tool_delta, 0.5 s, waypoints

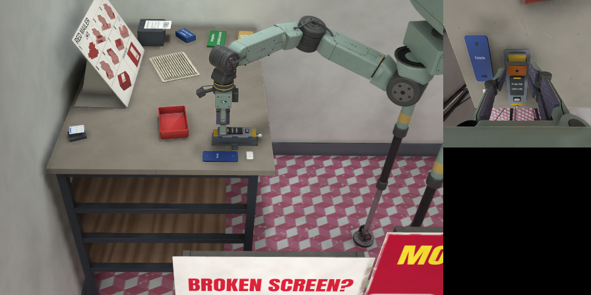R 18 969 1268, 0 100 0, 0 0 100, 44. Base. Camera 1034, 1 64 76, 100 -1 0

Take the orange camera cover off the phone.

R501499509500500500500
